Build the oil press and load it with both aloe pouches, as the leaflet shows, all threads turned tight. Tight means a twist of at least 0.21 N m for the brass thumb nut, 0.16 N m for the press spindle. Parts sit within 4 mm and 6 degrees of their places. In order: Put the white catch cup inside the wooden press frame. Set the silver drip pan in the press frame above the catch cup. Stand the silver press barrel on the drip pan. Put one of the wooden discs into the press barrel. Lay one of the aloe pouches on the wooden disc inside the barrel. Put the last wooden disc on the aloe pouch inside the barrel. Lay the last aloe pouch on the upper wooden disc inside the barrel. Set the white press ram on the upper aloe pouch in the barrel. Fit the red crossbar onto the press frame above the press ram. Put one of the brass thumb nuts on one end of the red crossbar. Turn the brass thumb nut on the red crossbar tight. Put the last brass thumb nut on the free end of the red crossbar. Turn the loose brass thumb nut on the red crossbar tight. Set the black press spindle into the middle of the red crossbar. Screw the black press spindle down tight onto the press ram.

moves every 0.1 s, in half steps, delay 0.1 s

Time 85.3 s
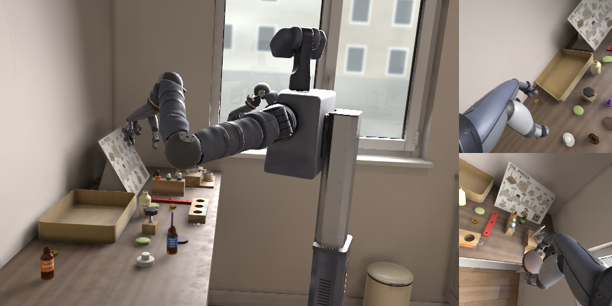C512 R512588769500600500408500539032t515516624i515581625m506545564r490542558l478541552e603583760 L434573610501600500592500461073t515497625i524409626m507409625r490460566l478461560e473559529

B514500501
B517500500
R493504504 B511500501
B503500508
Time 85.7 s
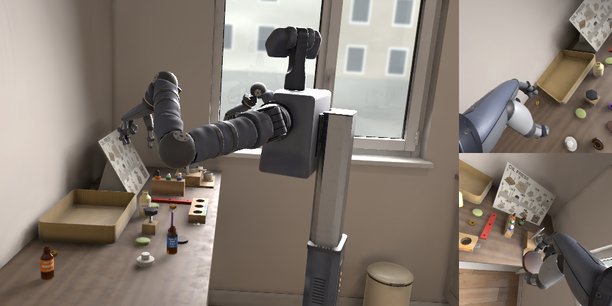C512 R506589772500600500408500539032t515516624i515581625m506545564r490542558l478541552e597583762 L427573612501600500592499461073t515497625i524409626m507409625r490460566l478461560e468559531

B500500523
R511492492 B499500541
L504498493 B499500555
L493504496 B500500563
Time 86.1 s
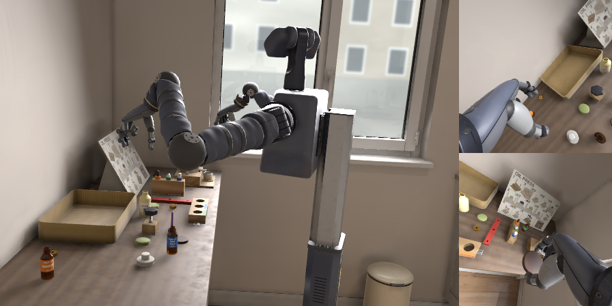C512 R493588764499600500404499529032t515516624i515581625m506545564r490542558l478541552e583582765 L433572596500600500596500471073t515497625i524409626m507409625r490460566l478461560e480559520

R492502500 B501500566
B500500563
B500500555
R506498500 B500500543
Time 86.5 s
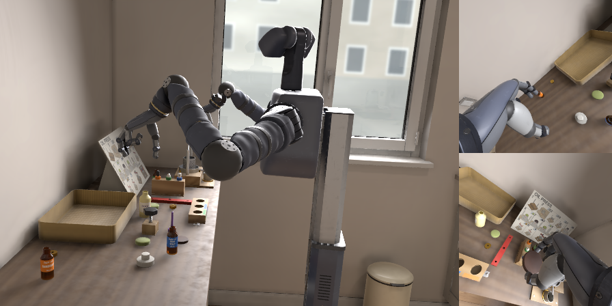C512 R468588747500600500401500510032t515516624i515581625m506545564r490542558l478541552e558582766 L441573572501600500599499490073t515497625i524409626m507409625r490460566l478461560e503559506

B500500527
R499502504 B500500511
R500502506 L497500506
Rt502507499
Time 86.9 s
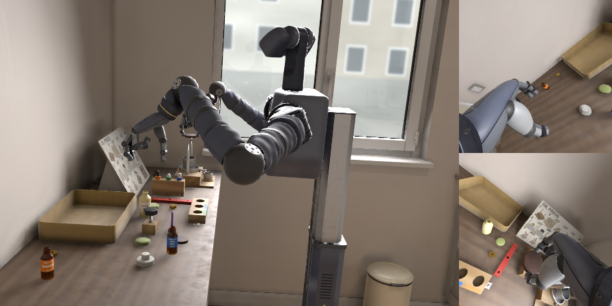C512 R463588743500600500400500505032t515516624i515581625m506545564r490542558l478541552e551582765 L444573566500600500600500495073t515497625i524409626m507409625r490460566l478461560e509559503

hold
hold
hold
Rt500507499
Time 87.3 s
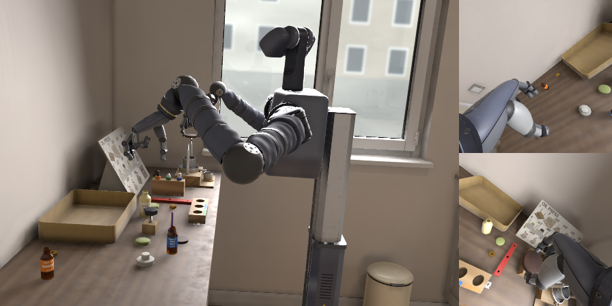C512 R463588743500600500400500505032t516516624i515581625m506545564r490542558l478541552e551583765 L444573566500600500600500495073t515497625i524409626m507409625r490460566l478461560e509559503

L499500501
hold
hold
R500500517500506500500
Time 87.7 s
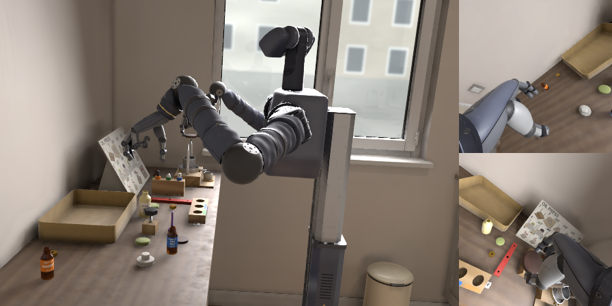C512 R463588743500600500400500505032t516516624i515581625m506545564r490542558l478541552e551583765 L444573566500600500600500495073t515497625i524409626m507409625r490460566l478461560e508559503

R497502537500512500500
R495506564500520500500t499507500
R494510588500528500500
R492512603500534500500
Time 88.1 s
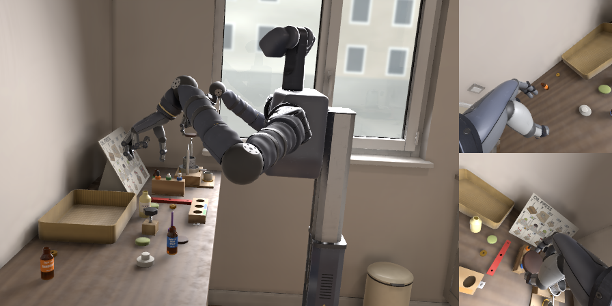C512 R462590756500600499402500520032t515516624i515580625m506545564r490542558l478541552e552584765 L444573566500600500600500495073t515497625i524409626m507409625r490460566l478461560e509559503

R491510610501536499500
R491510610501536499500
R491508610503538500500
R491508610501538501500
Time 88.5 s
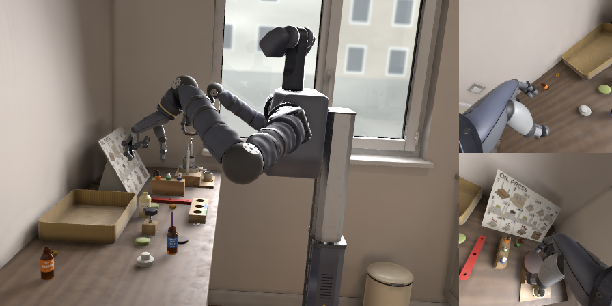C512 R460592780500600499411501546032t515516625i515580625m506545564r490542558l478541552e552582766 L444573566500600500600500495073t515497625i524409626m507409625r490460566l478461560e509559503

R492510612501536501500
R491512613503536500500e486464514
R489516609503536500500e482458515
R491530605503536500500
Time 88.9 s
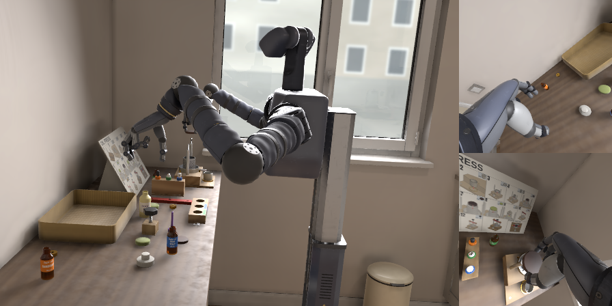C512 R458595805500600499427501568032t515516625i515580625m506545564r490542558l478541552e548575768 L444573566500600500600500495073t515497625i524409626m507409625r490460566l478461560e509559503

R491550596501532501500
R492572578501526501500
R494590557501520501500
R496598535503512500500
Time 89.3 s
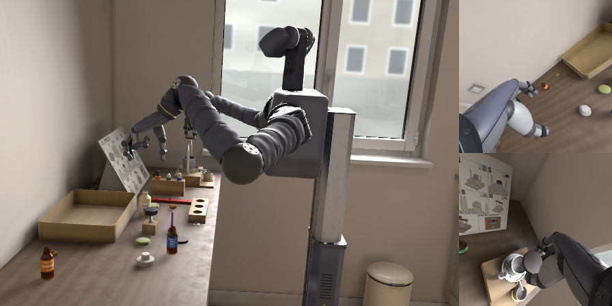C512 R457610822500600499442501582032t515516625i515580625m506545564r490542558l478541552e542576767 L444573566500600500600500495073t515497625i524409626m507409625r490460566l478461560e508559503

R497596517503506500500
R499576504
R500550500
R500522500
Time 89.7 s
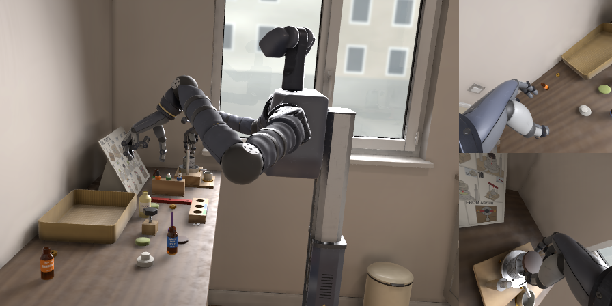C512 R456627824500600500444500583032t515516625i515580625m506545564r490542558l478541552e540583765 L444573566500600500600500495073t515497625i524409626m507409625r490460566l478461560e508559503

R500506500
hold
hold
R497506497
R497514494
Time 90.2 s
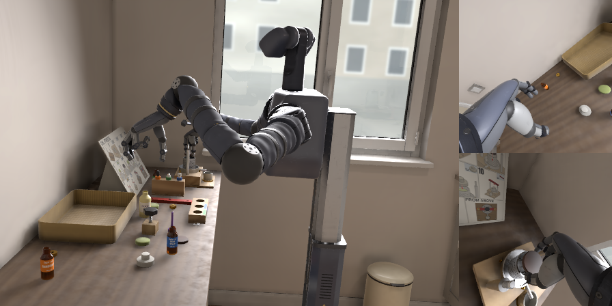C512 R456628824500600500444500583032t515516625i515580625m506545564r490542558l478541552e540584764 L444573566500600500600500495073t515497625i524409626m507409625r490460566l478461560e508559503

R499516496
R499514499
R500508500
Rt501506499i501494500
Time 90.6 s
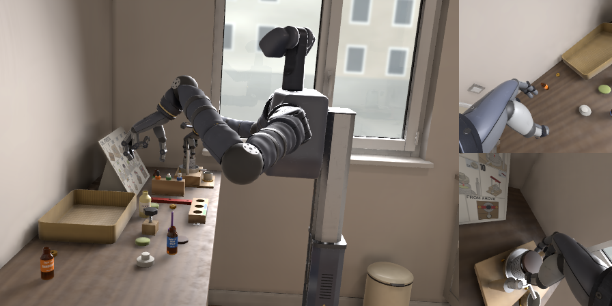C512 R456631824500600500444500583032t515516625i515580625m506545564r490542558l478541552e540585764 L444573566500600500600500495073t515497625i524409626m507409625r490460566l478461560e508559503

Rt500502500i500498500
Rt500499500i500501500
Rt500498500i500502500
Rt500497500i500503500
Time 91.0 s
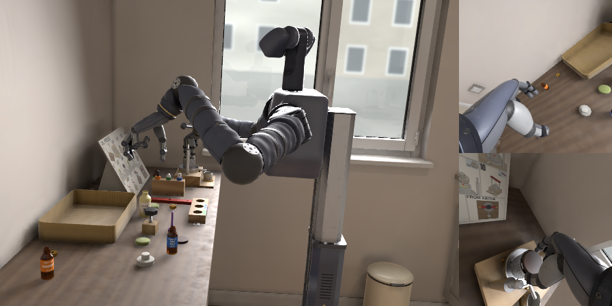C512 R456631824500600500444500583034t515514625i515582626m506545564r490542558l478541552e540585764 L444573566500600500600500495073t515497625i524409626m507409625r490460566l478461560e508559503

Rt500496500i500504500
Rt500493500i500504500m500499504r500500502l500500502
Rm500500506l501498505
Rm500500506r500499506
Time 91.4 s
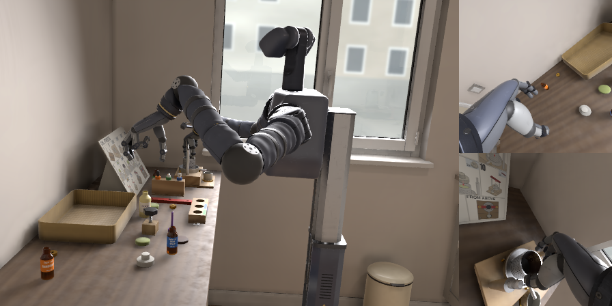C512 R456631824500600500444500583042t514508625i515586626m506544568r490542559l478541555e540585764 L444573566500600500600500495073t515497625i524409626m507409625r490460566l478461560e508559503

Rm500500505l500500503
Rm500499504r500499504l500500502
hold
Rr500500502
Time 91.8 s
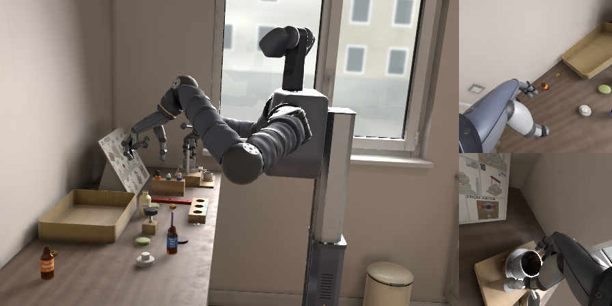C512 R456631824500600500444500583043t515507624i515587626m506543574r490540566l479540559e540585764 L444573566500600500600500495073t515497625i524409626m507409625r490460566l478461560e508559503

Rm500500501l500499501
hold
R500496500
R500482500
R500460500
R500432494
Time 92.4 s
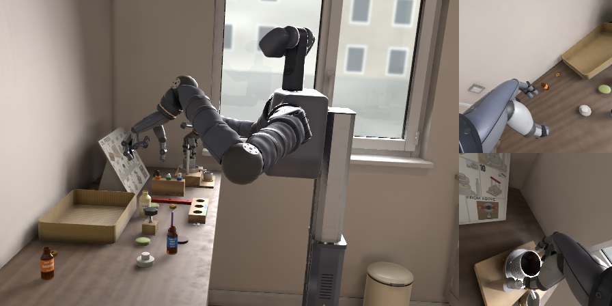C512 R456628824500600500444500583043t515507624i515587626m506543574r490541566l478539559e540583764 L444573566500600500600500495073t515497625i524409626m507409625r490460566l478461560e508559503

R500410489500498500500
R497404472500494500500
R495408455499490499500e514462514
R491430431499486499500
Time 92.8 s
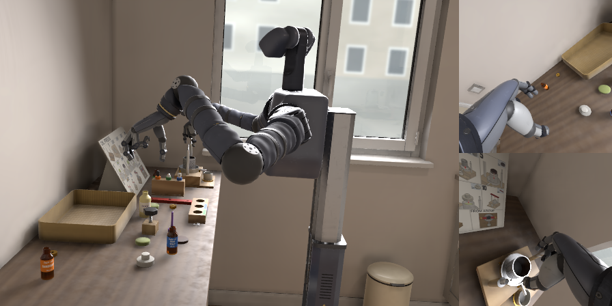C512 R455609819500600501442499581043t515507624i515587626m506543574r490541566l478539559e543576768 L444573566500600500600500495073t515497625i524409626m507409625r490460566l478461560e508559503

R488454411499482501500
R487482398497480500500
R488502394499478499500
R488518394500478500500
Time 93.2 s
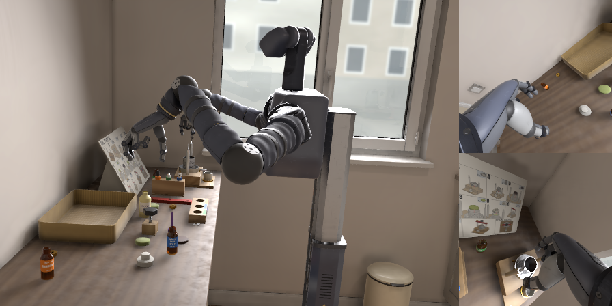C512 R453601800500600500431500573043t515507624i515587626m506543574r490541566l478539559e546576768 L444573566500600500600500495073t515497625i524409626m507409625r490460566l478461560e508559503

R487524395500478500500
R487522395499478499500
R487522395497478500500
R487524395497478500500
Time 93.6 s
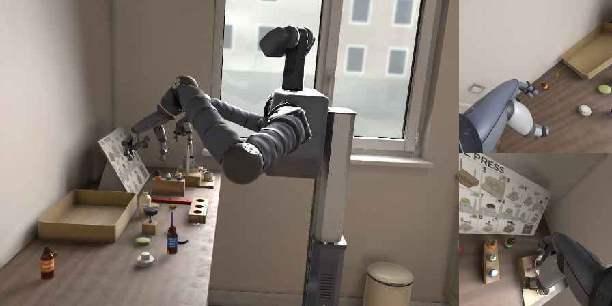C512 R450605776500600501420500560043t515507624i515587626m506543574r490541566l478539559e547582766 L444573566500600500600500495073t515497625i524409626m507409625r490460566l478461560e508559503

R487524395497478500500
R487522395500478500500
R487522395500478500500
R487522395499478501500
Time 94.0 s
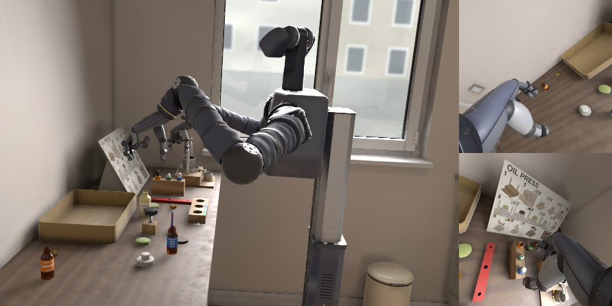C512 R447611753500600501411500546043t515507624i515587626m506543574r490541566l478539559e542587763 L444573566500600500600500495073t515497625i524409626m507409625r490460566l478461560e508559503

R487522395497478500500
R487524395499480499500
R487524395500480500500
R487522395500478500500
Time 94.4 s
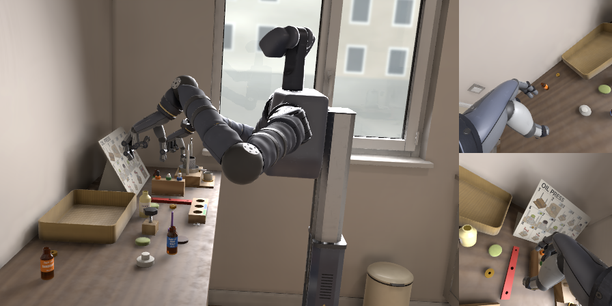C512 R444616730500600500405500532043t515507624i515587626m506543574r490541566l478539559e534595757 L444573566500600500600500495073t515497625i524409626m507409625r490460566l478461560e508559503

R487522395500478500500
R488522397499478501500
R488522397499478501500
R487522395500478500500
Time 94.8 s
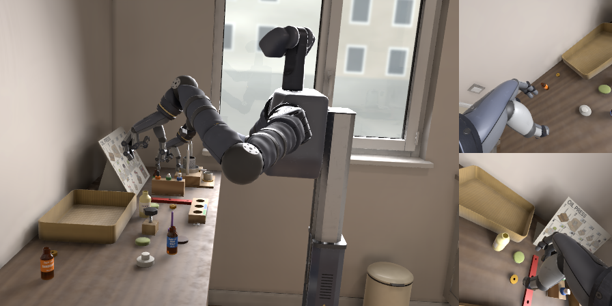C512 R441621707500600500401500515043t515507624i515587626m506543574r490541566l478539559e525603747 L444573566500600500600500495073t515497625i524409626m507409625r490460566l478461560e508559503

R487522395500478500500
R487522395500480500500
R487524395499480499500
R488524397499478499500
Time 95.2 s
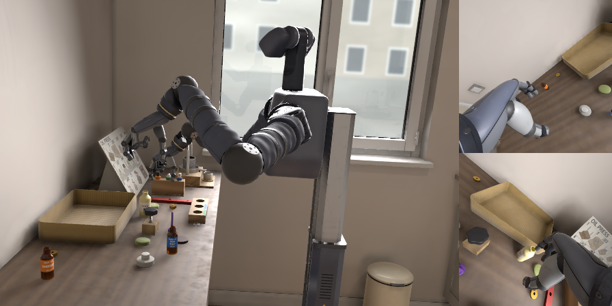C512 R439626684500600501400500499043t515507624i515587626m506543574r490541566l478539559e515609735 L444573566500600500600500495073t515497625i524409626m507409625r490460566l478461560e508559503

R488522397499478501500
R488522397499478501500e464510443
R487522395499478501500e462508442
R487522395499480501500e465508436
